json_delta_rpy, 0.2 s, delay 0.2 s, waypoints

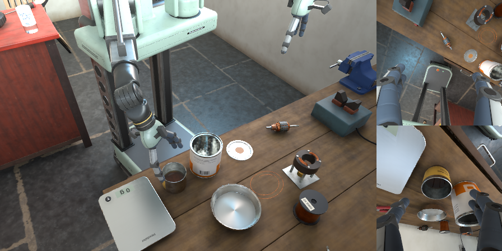R 572 -357 113, 36 21 -91, -50 87 0, 118, tips 0 -68 146, 12 67 147, -12 67 147. L 606 154 353, 0 0 -100, 26 -97 0, 126, tips 0 75 145, 12 -74 147, -12 -74 147. Camera 998 -672 776, -53 49 -70, 67 74 1

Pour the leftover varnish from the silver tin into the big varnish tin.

{"right": {"position": {"x": 0.6, "y": -0.3, "z": -10.8}, "grip": 0.87, "thumb": {"thumb_x": 0.0, "thumb_y": 6.0, "thumb_z": 0.0}, "index": {"index_x": 0.0, "index_y": -4.0, "index_z": 0.0}, "middle": {"middle_x": 0.0, "middle_y": -4.0, "middle_z": 0.0}}, "left": {"position": {"x": 0.6, "y": 0.2, "z": -0.3}}}
